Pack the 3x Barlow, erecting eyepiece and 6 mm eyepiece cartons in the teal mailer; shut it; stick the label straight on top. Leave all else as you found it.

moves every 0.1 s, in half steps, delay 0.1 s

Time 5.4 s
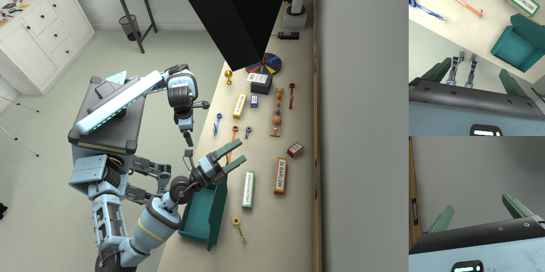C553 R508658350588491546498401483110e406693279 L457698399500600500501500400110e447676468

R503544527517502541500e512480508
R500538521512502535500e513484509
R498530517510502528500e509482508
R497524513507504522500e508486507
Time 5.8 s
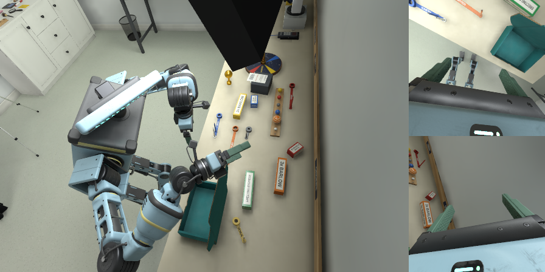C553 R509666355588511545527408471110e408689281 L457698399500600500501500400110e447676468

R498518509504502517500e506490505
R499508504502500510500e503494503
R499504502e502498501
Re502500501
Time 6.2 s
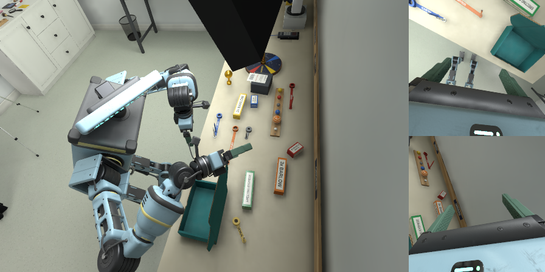C553 R508670357587519544536412468110e409687281 L457698399500600500501500400110e447677468

hold
hold
hold
B500502495
B501506487
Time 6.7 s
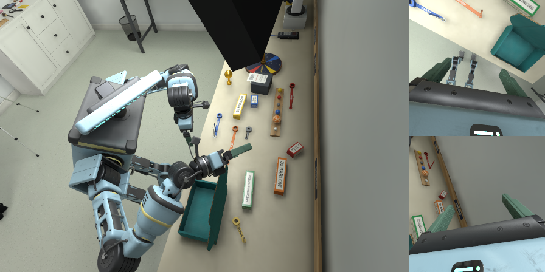C553 R508670357587520544536412468110e408687281 L457698399500600500501500400110e448677467

B502511476
B503516466
B504521456
B505525447
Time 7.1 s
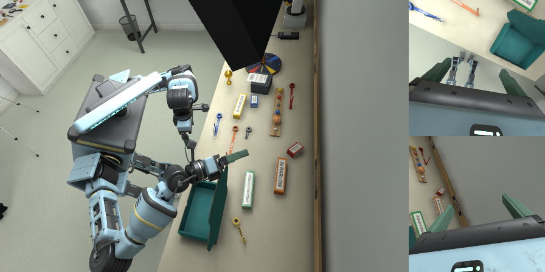C553 R504670349591519537533412465110e396687283 L456698395500600500493500400110e453677464

B506528440
B507530434
B508532429
B509534424
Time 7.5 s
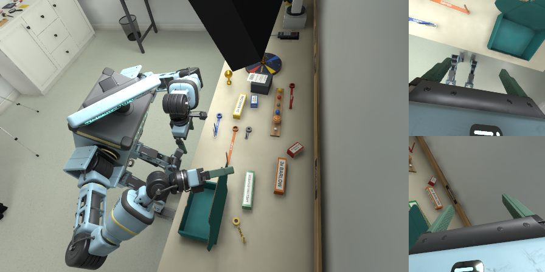C553 R491670335596519519526412460110e372687290 L453698388500600500474500403110e464677456

B509536422
B509537421
B508536421
B508535423
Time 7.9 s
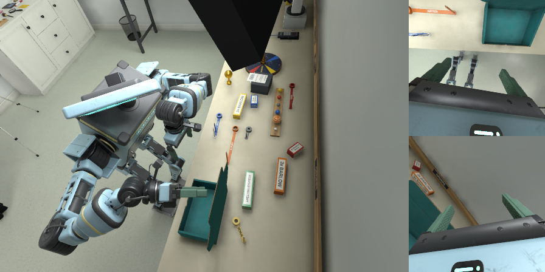C553 R469670318598519493514412454110e345687304 L447698380500600500449500414110e474677444

B508533426
B508532431
B507529437
B506526443
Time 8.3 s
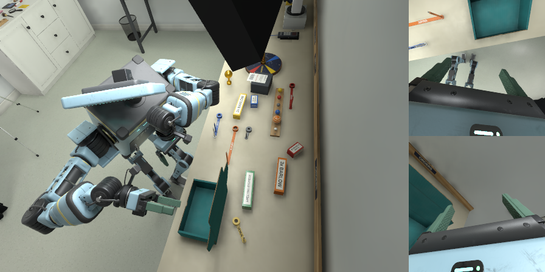C553 R452670310595519475505412452110e325687322 L442698375500600500434500425110e481677431

B505522451
B503518460
B502514470
B502509480
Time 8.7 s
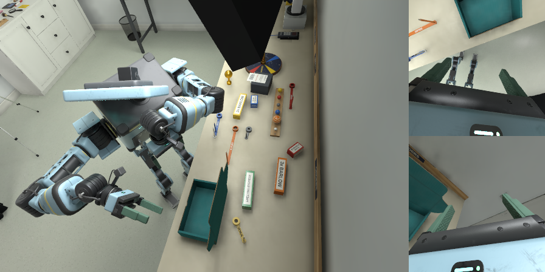C553 R438670306590519462499412452110e315687334 L437698372500600500424500435110e483677423

B501504491
hold
hold
hold
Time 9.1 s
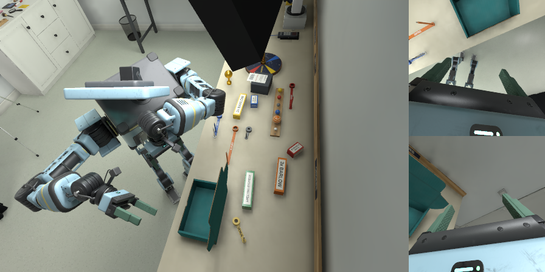C553 R435670305589519459497412452110e314687336 L436698371500600500423500437110e484677422

hold
hold
hold
L550504506497510500460e544480535
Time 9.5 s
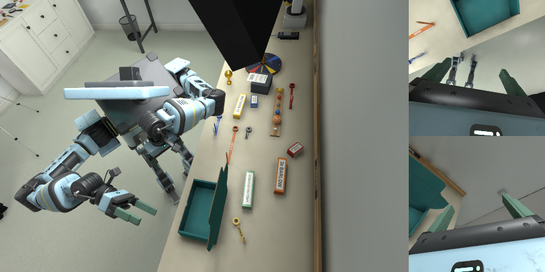C553 R435670305589519459497412452110e314687336 L436698371500600500423500437110e484677422

L602508514496520499500e579464568
L626508519493522499500e584454586
L622508518493522499500e571460586
L619508516494522500500e564486576
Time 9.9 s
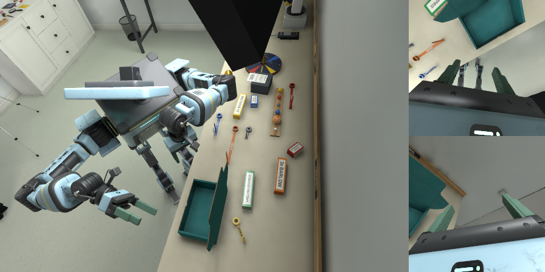C553 R435670305589519459497412452110e314687336 L460700374500600495414498450070e500668438

L619508516494524500500
L620510517494524498500
L620510517494524498500
L619510516493526499500
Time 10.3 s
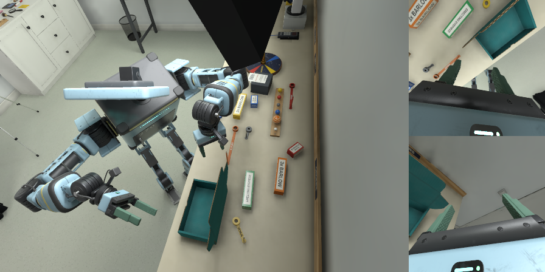C553 R435670305589519459497412452110e314687336 L489702378499600490405496469070e512673451

L616514510493526499500e533522544
L603532497494520498500e522522527
L584554480497516497500
L554582465495520496500
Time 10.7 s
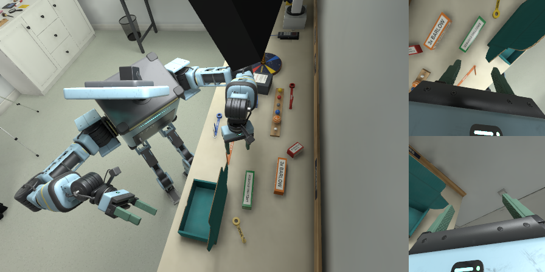C553 R435670305589519459497412452110e314688336 L510711376498599487401496484070e517679457

L528600453491526495500
L516610451491526495500
L512610452494524495500
L508604454494522495500
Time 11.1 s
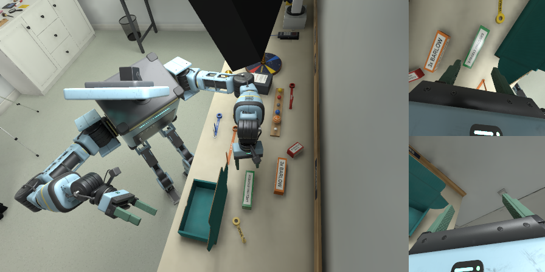C553 R435670305589519459497412452110e314688336 L513735366498598482400498503070e518692453

L508592460493520496500
L505562473494512498500
L503530487498506499500
hold
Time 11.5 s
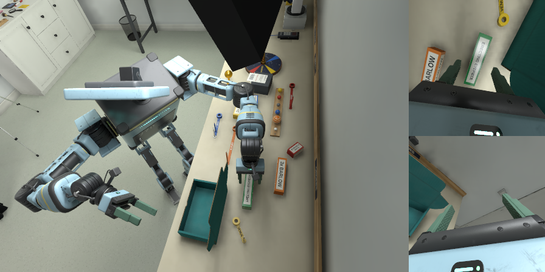C553 R435670305589519459497412452110e314688336 L514746361498598480401500512070e516700449

hold
hold
hold
L495538503500508500500
L492576506500518500500e503536508
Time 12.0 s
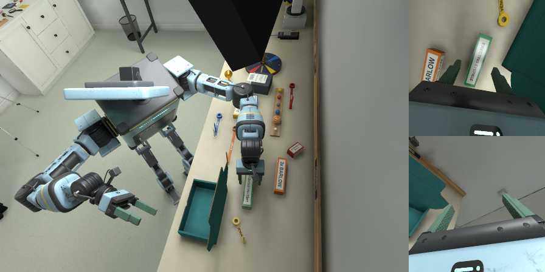C553 R435670305589519459497412452110e314688336 L514747361498598479401500512070e516701449

L493592505500514500500e502540510
L497582503500506500500e499536504
L497570503500502500500
L500552500
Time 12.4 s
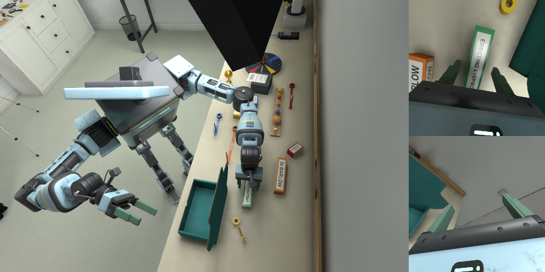C553 R435670305589519459497412452110e314687336 L513765362496598480402500521070e516709450

L500530500
hold
hold
L500500500500500500469
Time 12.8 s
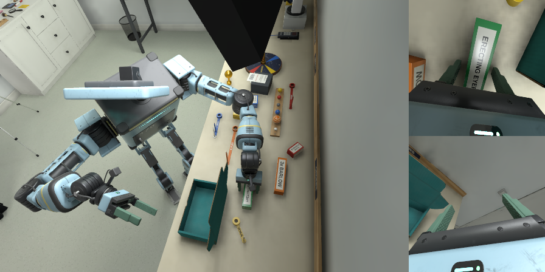C553 R435670305589519459497412452110e314687336 L513771362496598480402500521070e516712450

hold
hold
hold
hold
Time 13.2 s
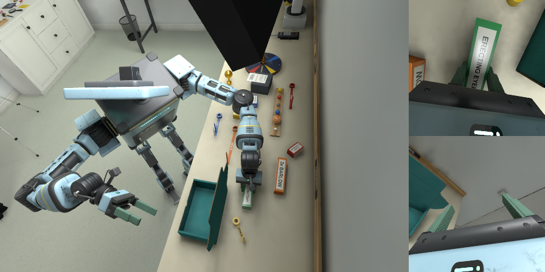C553 R435670305589519459497412452110e314687336 L513771362496598480402500521042e516712450

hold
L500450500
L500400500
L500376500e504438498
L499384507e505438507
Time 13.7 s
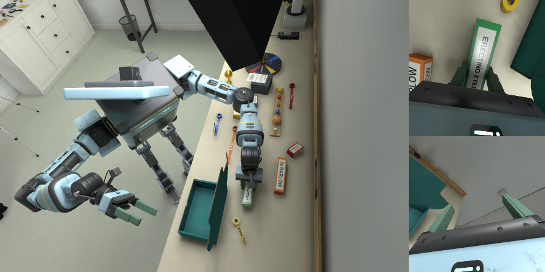C553 R435670305589519459497412452110e314687336 L513757362496598480402500521042e517704450

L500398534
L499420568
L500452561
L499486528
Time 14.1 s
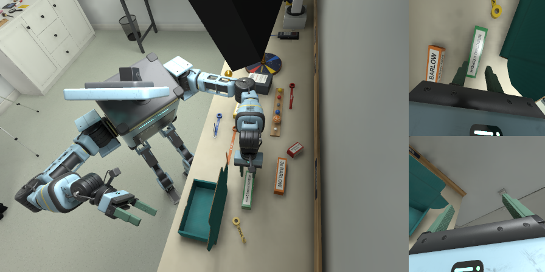C553 R435670305589519459497412452110e314688336 L513736371496598479402501521039e521695459

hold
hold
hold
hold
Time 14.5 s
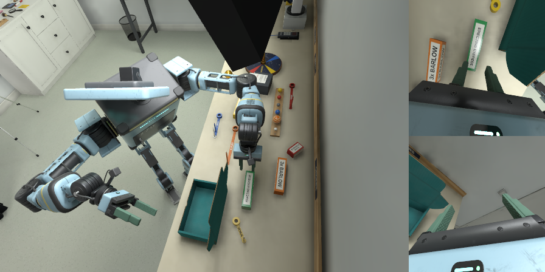C553 R435670305589519459497412452110e314688336 L513736373496598480402500521039e521696460

L500526484500500500531
L500554466
L500566457500502500500
L500564460
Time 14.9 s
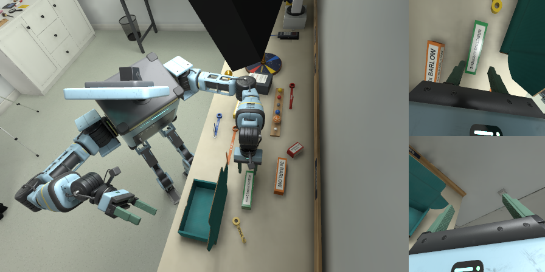C553 R435670305589519459497412452110e314688336 L513743368496598480402500521067e519700455

L501568469
L500570476500502500500
L501572487e492528488
L500572494
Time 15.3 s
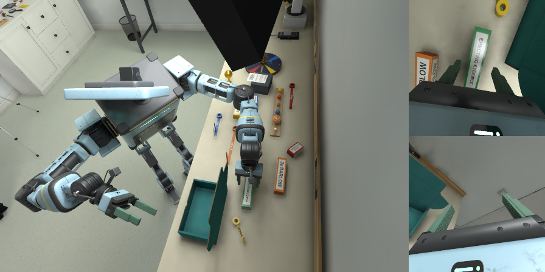C553 R435670305589519459497412452110e314688336 L513760361495598480403500523070e516707450

L500564500
L500550500
L500528500
hold
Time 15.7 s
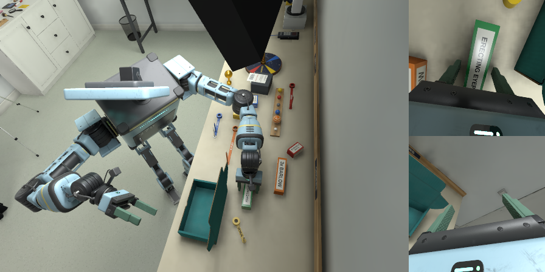C553 R435670305589519459497412452110e314688336 L513771361495598480403500523070e516712449

hold
L502500501500500500467
L502500501
hold
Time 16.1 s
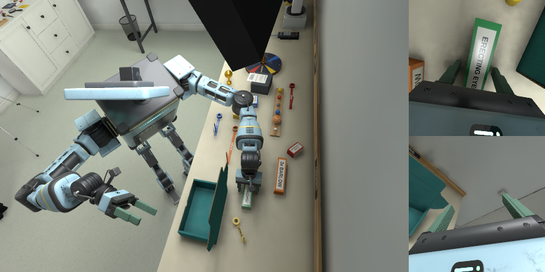C553 R435670305589519459497412452110e314688336 L513771361495598480403500523061e516712450

hold
hold
hold
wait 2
L500450500
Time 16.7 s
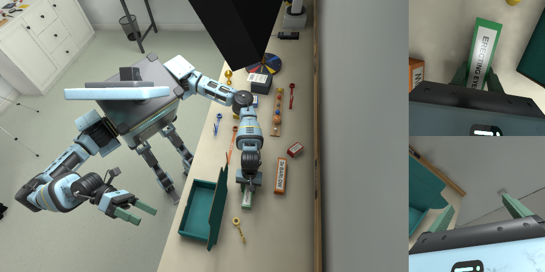C553 R435670305589519459497412452110e314688336 L513771362495598480403500523041e516712450

L498402499
L498380499e504438498
L499386507e505438504
L499398531
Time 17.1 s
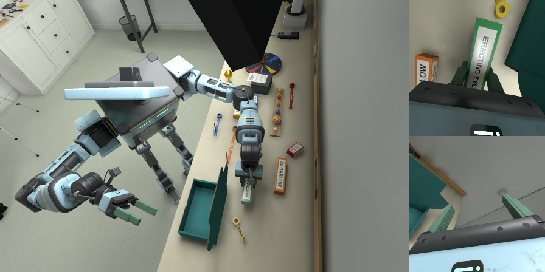C553 R435670305589519459497412452110e314688336 L513745363495598480403500523041e517701450

L499418562500500500500
L501442594
L500460616498500499500
L496470626e532486615
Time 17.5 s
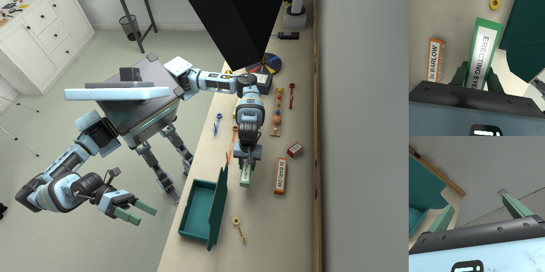C553 R435670305589519459497412452110e314688336 L513734380497598479403502522041e524696467

L488470624501502498500
L464470615501502498500
L436474601501502498500
L408476566
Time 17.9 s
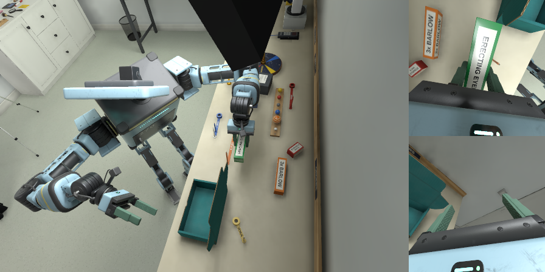C553 R435670305589519459497412452110e314687336 L505728405498598478403504523041e527694489

L386482528e499480483
L384494481501502498500e492478432
L394506442e482478392
L413516411501502498500
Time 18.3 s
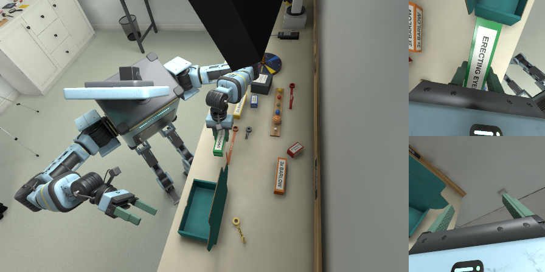C553 R435670305589519459497412452110e314688336 L482726403500598479403505524041e526689476

L434522393498502499500
L449528384
L456528380497500497500
L460528378e440504395
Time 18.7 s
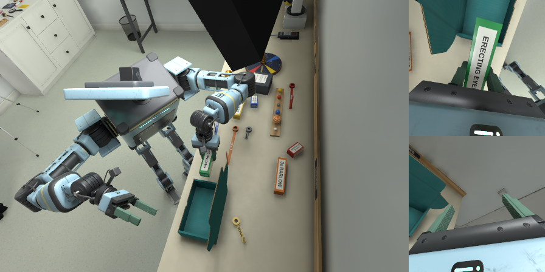C553 R435670305589519459497412452110e314688336 L470731379501598479403506525041e516690451

L460530378e435504404
L462528379497502497500e427508407
L460528381e419514411
L462526385e412510418
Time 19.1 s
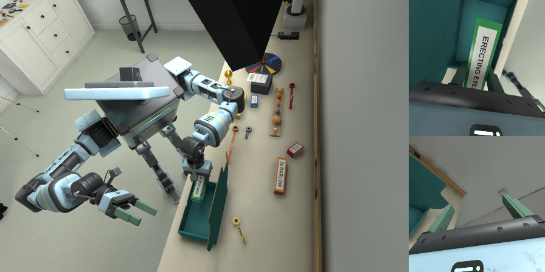C553 R435670305589519459497412452110e314688336 L461737353502598479404507526041e500692430

L467526397497500497500
L480516432
L491508468
L499502489
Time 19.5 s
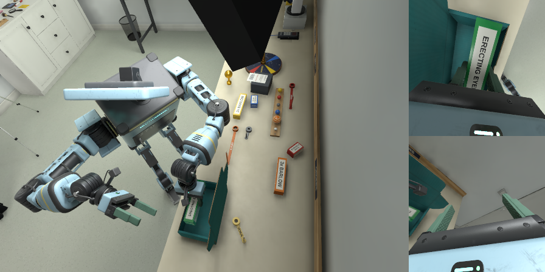C553 R435670305589519459497412452110e314688336 L455741338503597478404509525041e487693420

hold
L501500498
hold
L503506500
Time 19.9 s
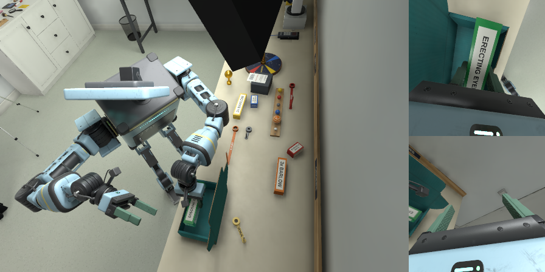C553 R435670305589519459497412452110e314688336 L455741338503597477404509525041e487694420

L511536502500502500500
L521568503500504500500
L527584502500504500500
L526582501
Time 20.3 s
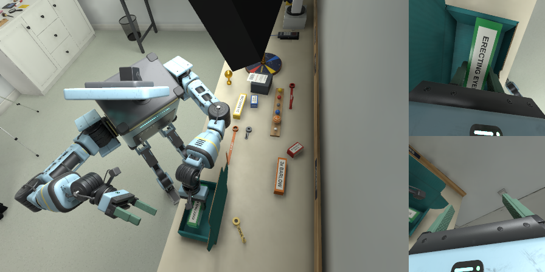C553 R435670305589519459497412452110e314688336 L459754338502597478404509527041e489701421

L516568500500502500500e506532505
L508554499e500522500
L504548498
L503544500500500500510
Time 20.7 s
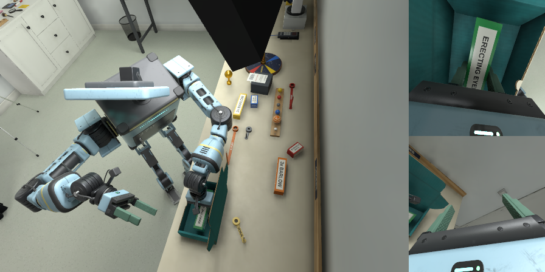C553 R435670305589519459497412452110e314688336 L462767338502597478404509528041e490707421

L500526500500500500508
hold
hold
L500500500
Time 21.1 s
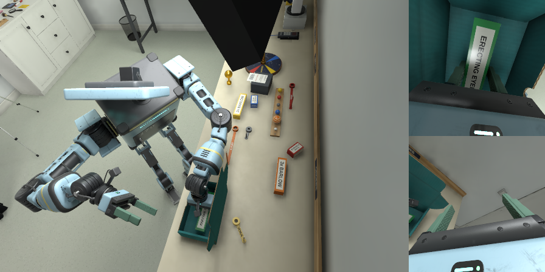C553 R435670305589519459497412452110e314688336 L462770338502597478404509528049e489709421

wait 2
L500450500
L502400501500500500540
L499380510500500500540e512434505
L499394526500498500540e521436516
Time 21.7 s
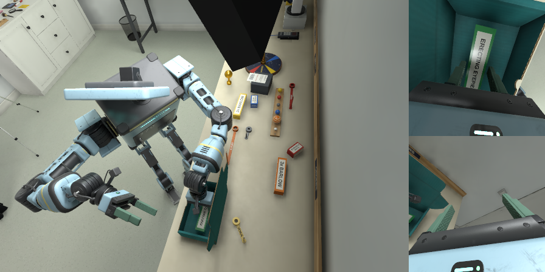C553 R435670305589519459497412452110e314688336 L462757338502597477404509528063e491701422

L503430561500490500528
L507466593500486503500
L509484614500482503500
L510488625500480503500
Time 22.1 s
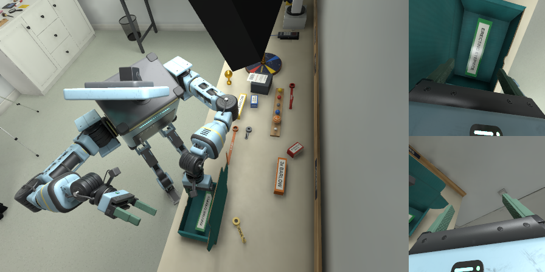C553 R435670305589519459497412452110e314688336 L463743353503597477403508521098e504694433

L522490627500480503500e570488587
L543490622503478503500
L571488604502478504500
L595490583502478504500
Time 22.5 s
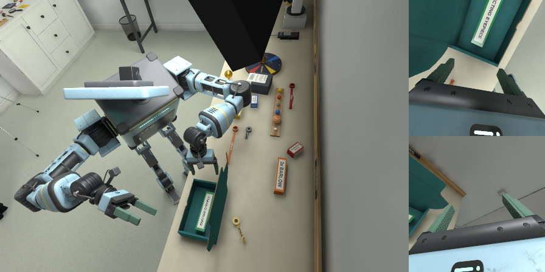C553 R435670305589519459497412452110e314687336 L472739382506597477400506503098e518693454

L615490560500478503500
L625490539500480503500e529498589
L628494529502480501500
L628496529502480501500
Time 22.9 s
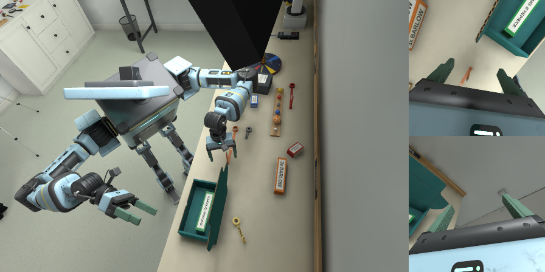C553 R435670305589519459497412452110e314688336 L498737392507597478401504488098e526693474

L628502529499480502500
L628506532499480502500
L627510534499482502500e505508552
L626514535497482500500e503506542
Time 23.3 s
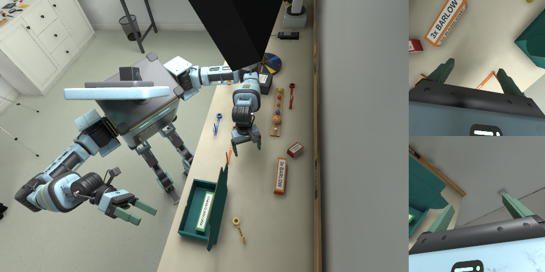C553 R435670305589519459497412452110e314688336 L523738398508597479403503475098e528696486

L625514537498480499500e501504535
L625516537500480500500
L625516537499482502500
L625518537497482500500
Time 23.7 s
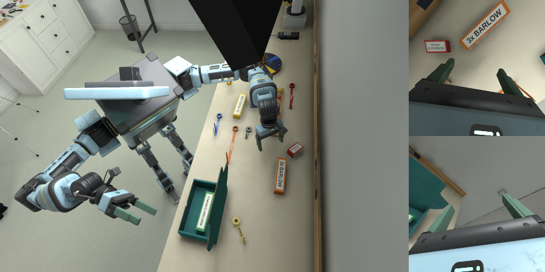C553 R435670305589519459497412452110e314687336 L554742406510597479408501460098e528698492

L620516535497482500500
L613514532499482502500
L579510521500488500500
L540506508498494499500
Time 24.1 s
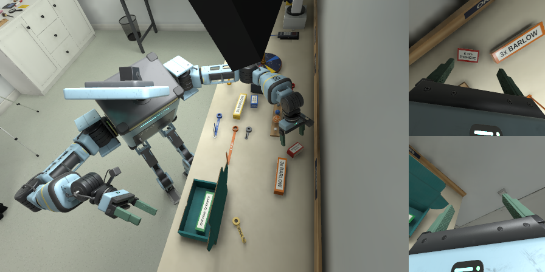C553 R435670305589519459497412452110e314687336 L576745413511597479414499450098e528700489

L513500501
hold
L500500500
hold
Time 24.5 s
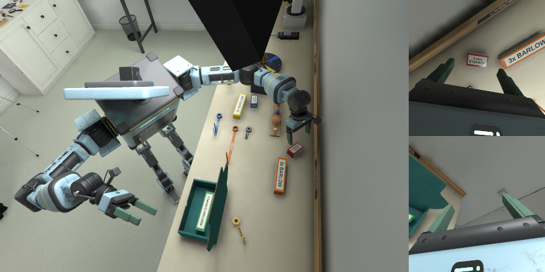C553 R435670305589519459497412452110e314687336 L579745414512597479414500449098e528700488

hold
L500528494500496500500e501500496
L499566489500490500500
L499588489500492500500
L498590493501496498500
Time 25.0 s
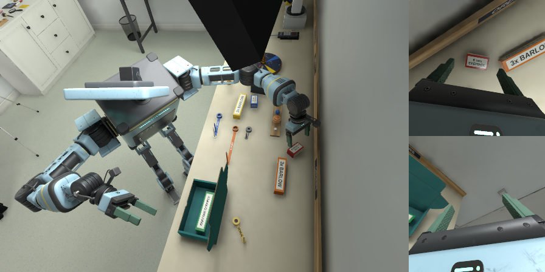C553 R435670305589519459497412452110e314688336 L578757412513597480417500445098e528703487

L500578497
L498562499
L500538500
hold
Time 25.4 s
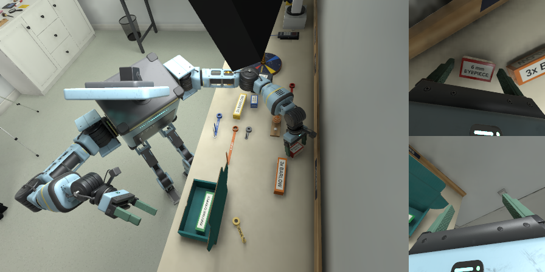C553 R435670305589519459497412452110e314688336 L578770412514597480417500444098e527709486

hold
L500498500500500500467
hold
hold
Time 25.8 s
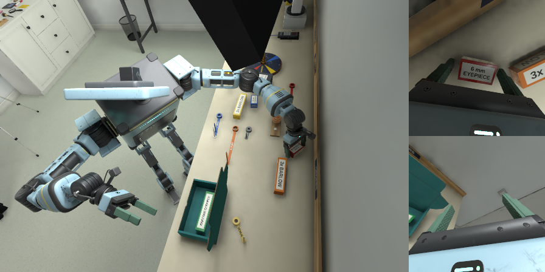C553 R435670305589519459497412452110e314688336 L578771412514597480417500444090e527709486

hold
hold
hold
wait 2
R491522498511496515460 L500452500
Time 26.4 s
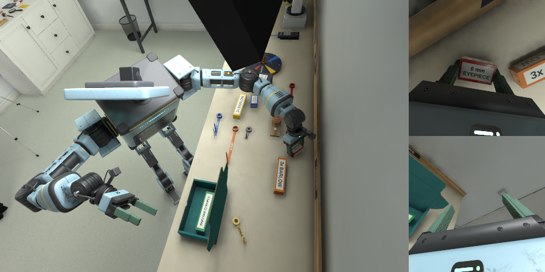C553 R435671305589521460499413451109e314688336 L578770412514597480417500444069e527709486

R483542496525492529460 L500402500
R479548497529490533460 L500378500e502448504
R479550497529488536460 L493386499e501448498
R479548497529488536460 L467404495500496503500e499460510
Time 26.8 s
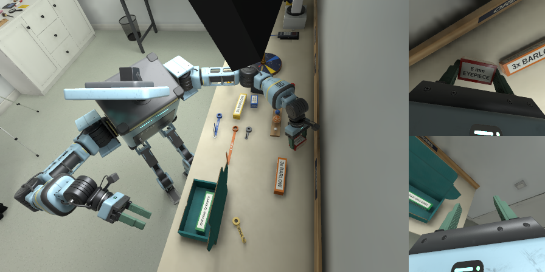C553 R431680304583547472521426436059e316686335 L578748412514597480417501444069e528700487

R479546497528490535471 L435424489500492503500e499470520
R477548499528490535500 L405454487502488501500e500482524
R477546499531490535500 L384474481500486500500e500490521
R476546497531490535500 L374486481502484501500e500494516
